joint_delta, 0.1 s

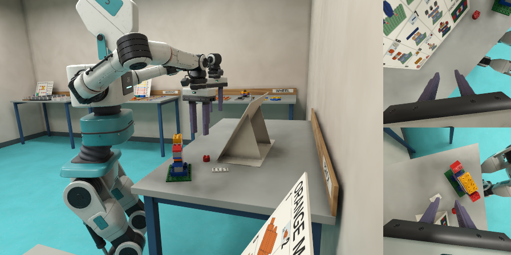R joints 117 41 -112 103 -71 82 10, 452 -191 169, 0 0 -100, -73 68 0, 48. L joints 104 32 -96 74 -79 94 -24, 551 200 188, 0 0 -100, -91 -41 0, 48. Torso joints 332. Base. Camera 424 -1183 411, 0 97 -22, 100 -1 -5

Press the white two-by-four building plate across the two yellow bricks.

R478471474438492471643500 B500500500
